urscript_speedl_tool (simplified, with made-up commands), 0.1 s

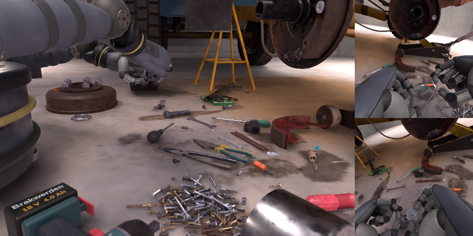R -74 93 687, -27 65 71, 96 10 27, 12, tips 17 28 107, 17 65 108, 7 45 63, -10 43 56, -22 42 51. L -84 122 721, 48 65 -58, -85 20 -48, 0, tips 18 -39 106, 19 -51 109, 7 -45 62, -10 -43 56, -22 -42 50. Camera 327, 0 29 96, 100 -1 0

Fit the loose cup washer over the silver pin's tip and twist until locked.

right: speedl(in_tool([-0.002, -0.003, 0.012, 0.02, 0.06, 0.00]), a=5)
right: rq_move(255)
right: set_thumb([-0.003, -0.010, 0.005])
right: set_index([0.001, 0.018, 0.014])
right: set_middle([0.000, 0.000, 0.000])
right: set_ring([0.000, 0.000, 0.000])
right: set_little([0.000, 0.000, 0.000])
left: speedl(in_tool([0.000, 0.000, 0.000, 0.00, 0.00, 0.00]), a=5)
left: rq_move(255)
left: set_thumb([0.000, 0.000, 0.000])
left: set_index([0.000, 0.000, 0.000])
left: set_middle([0.000, 0.000, 0.000])
left: set_ring([0.000, 0.000, 0.000])
left: set_little([0.000, 0.000, 0.000])
